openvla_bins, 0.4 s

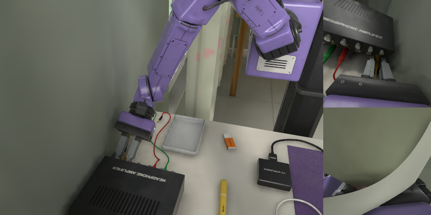R 137 -367 832, -36 82 -45, -89 -15 43, 94. L -101 139 670, -34 91 -23, -94 -31 16, 19. Camera 524, -1 -81 -58

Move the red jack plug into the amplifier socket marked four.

128 128 128 128 128 128 255 134 115 127 128 128 128 50
